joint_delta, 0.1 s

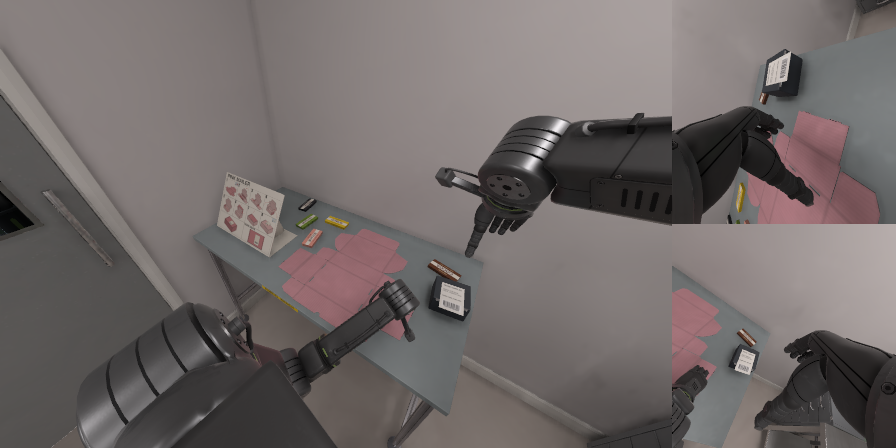R joints 129 1 -112 88 93 -68 86, 519 87 491, 0 0 -100, 100 0 0, 81, tips 13 -10 103, 18 89 104, 3 90 105, -11 90 102, -24 88 86. L joints 10 9 -16 104 -8 -81 -6, 511 200 143, -2 40 -92, -96 24 12, 81, tips 13 10 103, 18 -89 104, 3 -90 105, -11 -90 102, -24 -88 86. Torso joints 927. Base. Head 44 38. Camera 116 58 761, 57 56 -61, 70 -71 0

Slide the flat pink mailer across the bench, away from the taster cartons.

R500499500500500499500500 L500500500501501500500500 B512550515
